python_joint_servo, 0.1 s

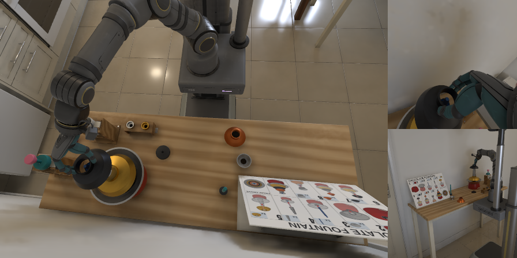R joints 60 29 46 69 -32 47 49, 578 -271 311, 34 17 -93, 56 -82 5, 41, tips 14 11 104, 17 65 105, 3 65 105. Torso joints 523. Base. Camera 642 74 823, -33 -11 -94, -8 99 -8
arm.servo_j([1.047, 0.506, 0.799, 1.197, -0.563, 0.815, 0.858])
arm.gripper.move(0.041)
arm.move_thumb(0.014, 0.011, 0.104)
arm.move_index(0.017, 0.065, 0.105)
arm.move_middle(0.003, 0.065, 0.105)
torso.move(0.523)
base.move(0.000, 0.000, 0.000)

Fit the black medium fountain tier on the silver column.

arm.servo_j([1.050, 0.501, 0.757, 1.329, -0.587, 0.691, 0.906])
arm.gripper.move(0.026)
arm.move_thumb(0.015, 0.032, 0.100)
arm.move_index(0.016, 0.051, 0.102)
arm.move_middle(0.004, 0.060, 0.104)
